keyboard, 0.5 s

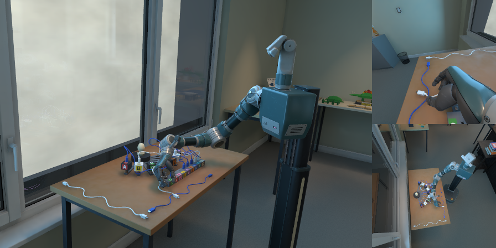R -32 659 1380, 47 71 -53, -75 1 -66, 17, tips 15 25 124, 15 69 126, 6 43 74, -10 41 65, -21 39 60. Base. Camera 714, 2 26 96, 100 -7 0

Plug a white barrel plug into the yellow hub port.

> d23 f25 s32 k1 q2 j2 x1
